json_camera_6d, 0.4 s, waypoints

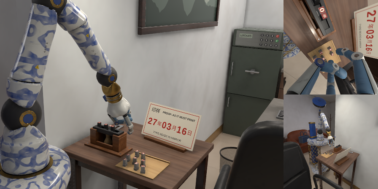R -64 136 1216, 24 80 55, 96 -26 -4, 36, tips 0 29 102, 21 12 147, -21 13 147. Base. Camera 608, 3 -96 -28
{"arm": {"position": [-0.064, 0.136, 1.216], "rotation": [-0.110, -0.537, 0.837, 0.965, -0.260, -0.039], "gripper": 0.036, "thumb": [0.000, 0.029, 0.102], "index": [0.021, 0.012, 0.147], "middle": [-0.021, 0.013, 0.147]}, "base": [0.000, 0.000, 0.000]}

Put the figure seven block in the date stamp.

{"arm": {"position": [-0.006, 0.197, 1.167], "rotation": [-0.606, -0.247, 0.756, 0.794, -0.234, 0.561], "gripper": 0.037, "thumb": [0.000, 0.029, 0.102], "index": [0.021, 0.012, 0.147], "middle": [-0.022, 0.013, 0.148]}, "base": [0.000, 0.000, 0.000]}
